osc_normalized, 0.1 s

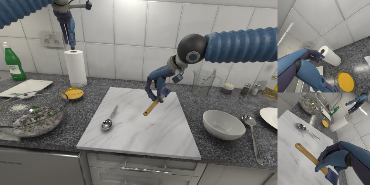R 539 -323 119, 5 -13 -99, 85 53 -3, 15, tips 14 26 144, 24 54 142, 7 56 142, -9 35 58. L 863 -28 283, 0 0 -100, -100 0 0, 116, tips 15 27 139, 23 -111 142, 6 -111 142, -10 -112 137. Camera 145 -42 399, 79 -38 -48, -41 -91 6

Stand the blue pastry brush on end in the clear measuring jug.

[0.005, -0.020, 0.018, -0.010, -0.015, -0.116, 1.00, 0.000, 0.000, 0.000, 0.000, 0.000, 0.000, 0.000, 0.000, 0.000, 0.000, 0.000, 0.000, 0.000, 0.000, 0.000, 0.000, 0.000, 0.000, -1.00, 0.000, 0.000, 0.000, 0.000, 0.000, 0.000, 0.000, 0.000, 0.000, 0.000, 0.000, 0.000]
